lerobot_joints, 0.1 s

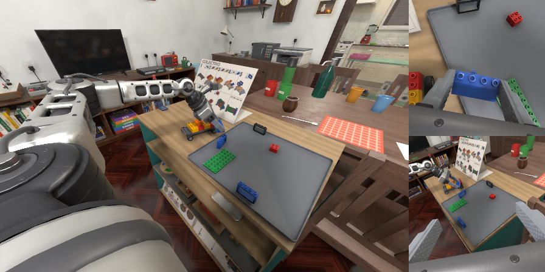R joints 65 68 -16 136 -73 65 12, 340 -135 381, 51 77 -38, 85 -53 4, 110. L joints 92 81 -97 92 -70 48 -32, 514 401 107, 53 -36 -76, -56 -83 0, 63. Torso joints 323. Base. Head 46 36. Camera 101 63 431, 56 58 -59, 72 -70 0
{"right_j1.pos": 65.2, "right_j2.pos": 67.8, "right_j3.pos": -15.8, "right_j4.pos": 135.7, "right_j5.pos": -73.3, "right_j6.pos": 65.2, "right_j7.pos": 12.5, "right_grip.pos": 100, "left_j1.pos": 91.7, "left_j2.pos": 80.6, "left_j3.pos": -97.5, "left_j4.pos": 91.9, "left_j5.pos": -70.3, "left_j6.pos": 48.1, "left_j7.pos": -31.6, "left_grip.pos": 57, "t1.pos": 322.6, "forward.pos": 0.0, "left.pos": 0.0, "turn_left.pos": 0.0, "pan.pos": 45.9, "tilt.pos": 36.0}

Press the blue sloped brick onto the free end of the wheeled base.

{"right_j1.pos": 65.3, "right_j2.pos": 67.8, "right_j3.pos": -15.8, "right_j4.pos": 135.7, "right_j5.pos": -73.3, "right_j6.pos": 65.2, "right_j7.pos": 12.5, "right_grip.pos": 100, "left_j1.pos": 91.7, "left_j2.pos": 86.5, "left_j3.pos": -95.9, "left_j4.pos": 91.5, "left_j5.pos": -70.6, "left_j6.pos": 49.8, "left_j7.pos": -31.3, "left_grip.pos": 47, "t1.pos": 322.6, "forward.pos": 0.0, "left.pos": 0.0, "turn_left.pos": 0.0, "pan.pos": 45.9, "tilt.pos": 36.0}
